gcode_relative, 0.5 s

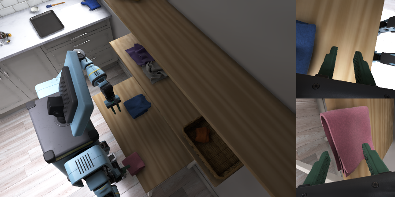R 144 -258 829, 81 8 -58, 58 5 82, 60. L 288 124 933, 0 -46 -89, -100 0 0, 31. Base. Camera 158 -553 2236, 26 43 -87, 85 -53 -1

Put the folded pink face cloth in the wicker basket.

T1 G91 G1 X10.2 Y0.7 Z-13.3
